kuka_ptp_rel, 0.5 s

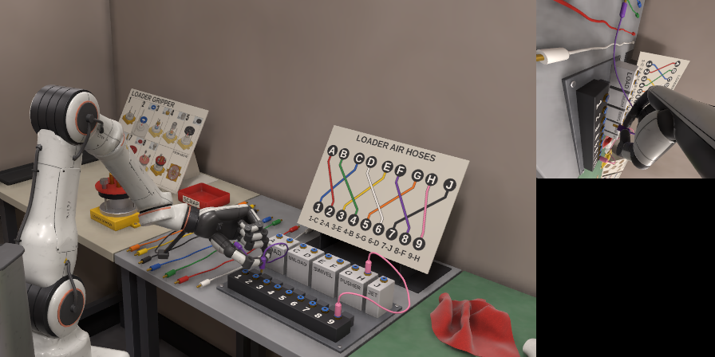R joints 11 10 133 -120 67 47, 475 -332 106, -34 -85 -41, 93 -36 -1, 0, tips 24 52 155, 26 78 157, 9 64 89, -15 61 80, -31 59 72. Torso joints 467. Base. Camera -938 -658 890, 91 21 -36, 23 -97 2

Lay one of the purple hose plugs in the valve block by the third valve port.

PTP_REL {A1 0.96, A2 2.58, A3 -0.84, A4 -2.05, A5 0.27, A6 2.28}
SET_thumb({thumb_x -0.1, thumb_y -4.1, thumb_z 2.3})
SET_index({index_x -1.0, index_y 3.2, index_z 4.1})
SET_middle({middle_x 0.0, middle_y 1.0, middle_z -1.0})
SET_ring({ring_x 0.2, ring_y 1.2, ring_z -1.2})
SET_little({little_x -0.6, little_y 0.1, little_z -0.9})
